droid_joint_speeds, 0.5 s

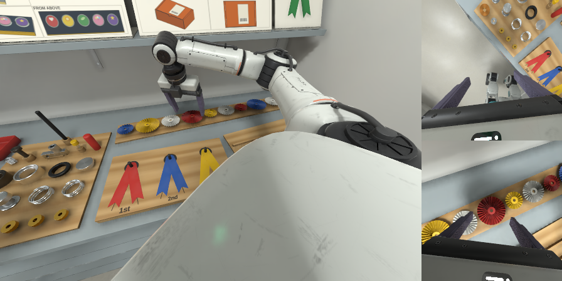R joints 88 58 -79 95 71 -104 99, 509 -407 72, 11 -30 -95, -91 -40 2, 109. L joints 132 44 -99 103 -55 103 -102, 382 198 248, 0 0 -100, 30 -95 0, 128. Torso joints 285. Base. Head -52 46. Camera 120 -63 415, 43 -55 -72, -78 -62 0

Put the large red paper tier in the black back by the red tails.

[-0.08, -0.02, -0.04, -0.14, -0.15, 0.08, 0.09, 0.15, 0.00, 0.00, 0.00, 0.00, 0.00, 0.00, 0.00, 0.00, 0.000, 0.000, 0.000, 0.000, 0.00, 0.00]
